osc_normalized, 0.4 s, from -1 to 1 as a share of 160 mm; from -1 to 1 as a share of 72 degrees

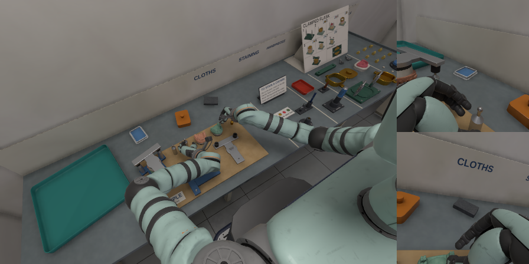R 550 -115 105, 25 40 -88, 86 -52 0, 5, tips 13 27 104, 13 52 105, 6 37 62. L 521 84 97, 70 -41 -59, -50 -87 1, 29, tips 13 -18 104, 20 -60 105, 6 -60 105. Base. Camera 63 234 827, 54 -25 -80, -50 -86 -8

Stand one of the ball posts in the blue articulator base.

[0.000, 0.000, 0.000, 0.000, 0.000, 0.000, 0.88, 0.000, 0.000, 0.000, 0.000, 0.000, 0.000, 0.000, 0.000, 0.000, 0.029, 0.091, 0.013, -0.001, -0.003, 0.113, 0.27, 0.000, 0.000, 0.000, 0.000, 0.000, 0.000, 0.000, 0.000, 0.000, 0.000, 0.000, 0.000]
